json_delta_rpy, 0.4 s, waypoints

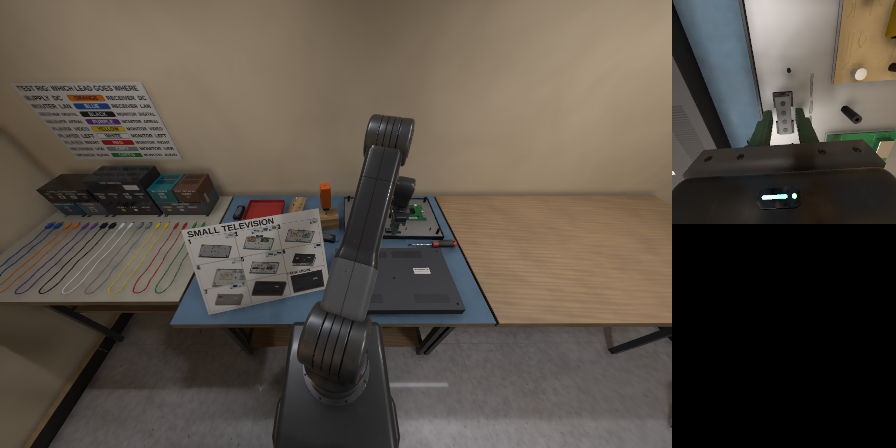R 606 -257 34, 0 1 -100, 100 -1 0, 32. Base. Head 0 45. Camera -86 -1 757, 71 0 -71, 0 -100 0

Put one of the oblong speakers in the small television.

{"arm": {"position": {"x": -5.0, "y": 36.3, "z": 36.0}, "rotation": {"roll": -0.4, "pitch": 0.0, "yaw": -1.5}, "grip": 0.45}}
